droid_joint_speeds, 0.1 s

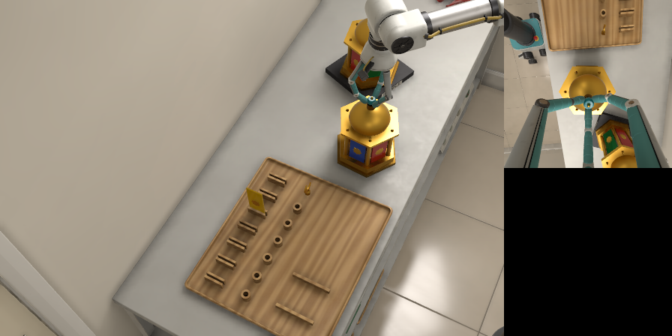R joints 98 79 -103 115 88 -84 76, 479 -453 1073, 2 0 -100, 76 -64 1, 16, tips 0 -13 199, 13 8 199, -12 8 199. Torso joints 502. Base. Camera 268 535 2274, 28 -48 -83, -91 -40 -8

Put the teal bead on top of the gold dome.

[-0.02, 0.00, 0.00, 0.01, -0.01, 0.02, 0.01, 0.99, 0.000, 0.000, 0.000, 0.000, 0.000, 0.000, 0.000, 0.000, 0.000, 0.000, 0.000, 0.000, 0.00]
